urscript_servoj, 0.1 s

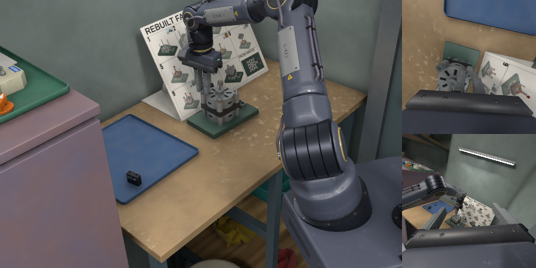R joints 11 -26 5 119 71 62 62, 349 -121 489, 55 83 -7, 78 -48 39, 110. L joints -24 60 -66 68 36 71 98, 582 294 114, 0 0 -100, 78 62 -1, 16. Torso joints 570. Base. Camera -668 588 857, 80 -18 -58, -25 -97 -5
servoj([0.1869, -0.4506, 0.0808, 2.0840, 1.2317, 1.0742, 1.0881]) # right
rq_move(0) # right
servoj([-0.4216, 1.0492, -1.1474, 1.1889, 0.6249, 1.2410, 1.7085]) # left
rq_move(219) # left
set_torso([0.570])
set_base([0.000, 0.000, 0.0000])

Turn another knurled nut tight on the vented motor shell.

servoj([-0.4136, 1.0358, -1.1188, 1.1864, 0.5948, 1.2338, 1.5927]) # left
rq_move(255) # left
set_base([0.000, 0.000, 0.0003])
